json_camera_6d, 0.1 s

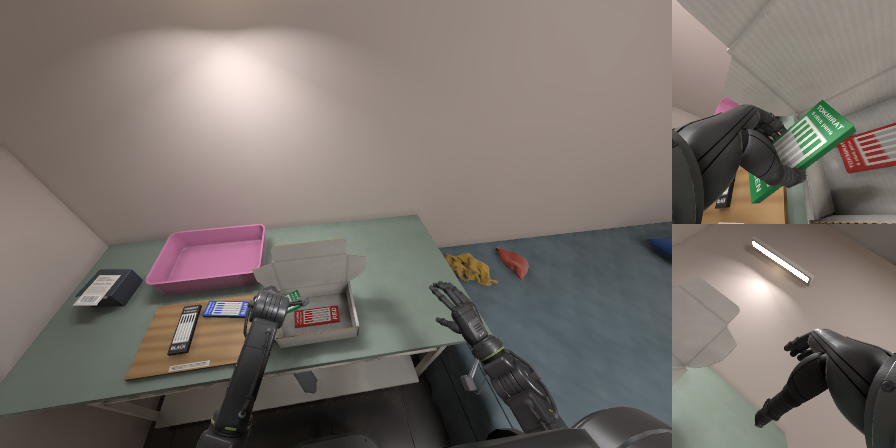R 262 209 582, -37 -13 92, -23 -94 -23, 81, tips 13 -10 103, 18 89 104, 3 90 105, -11 90 102, -24 88 86. L -179 249 669, -1 73 68, 47 60 -64, 49, tips 13 -8 105, 18 -69 105, 3 -70 105, -10 -70 102, -23 -66 92. Base. Head -9 43. Camera 757, 0 -73 -68
{"right": {"position": [0.262, 0.209, 0.582], "rotation": [-0.900, 0.300, -0.317, -0.234, -0.944, -0.231], "gripper": 0.081, "thumb": [0.013, -0.010, 0.103], "index": [0.018, 0.089, 0.104], "middle": [0.003, 0.090, 0.105], "ring": [-0.011, 0.090, 0.102], "little": [-0.024, 0.088, 0.086]}, "left": {"position": [-0.179, 0.249, 0.669], "rotation": [0.882, -0.316, 0.350, 0.472, 0.604, -0.642], "gripper": 0.049, "thumb": [0.013, -0.008, 0.105], "index": [0.018, -0.069, 0.105], "middle": [0.003, -0.070, 0.105], "ring": [-0.010, -0.070, 0.102], "little": [-0.023, -0.066, 0.092]}, "base": [0.000, 0.000, 0.000], "head": [-0.151, 0.749]}

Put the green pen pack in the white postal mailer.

{"right": {"position": [0.262, 0.209, 0.582], "rotation": [-0.899, 0.301, -0.317, -0.234, -0.944, -0.231], "gripper": 0.081, "thumb": [0.013, -0.010, 0.103], "index": [0.018, 0.089, 0.104], "middle": [0.003, 0.090, 0.105], "ring": [-0.011, 0.090, 0.102], "little": [-0.024, 0.088, 0.086]}, "left": {"position": [-0.112, 0.244, 0.680], "rotation": [0.956, -0.200, 0.216, 0.295, 0.652, -0.699], "gripper": 0.035, "thumb": [0.012, -0.021, 0.104], "index": [0.018, -0.062, 0.104], "middle": [0.003, -0.065, 0.105], "ring": [-0.011, -0.068, 0.102], "little": [-0.023, -0.067, 0.092]}, "base": [0.000, 0.000, 0.000], "head": [-0.150, 0.749]}
